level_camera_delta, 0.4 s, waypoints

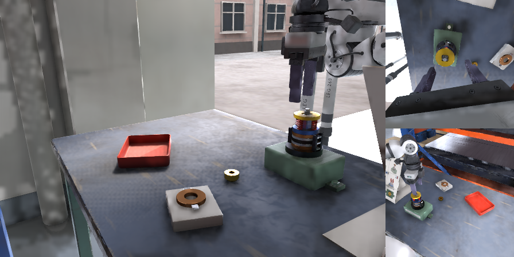R 225 125 616, 0 100 -1, -60 -1 -80, 71. Base. Camera 311, -1 30 95, 100 3 0

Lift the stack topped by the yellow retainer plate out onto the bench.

R516524502501533499500 B500500500
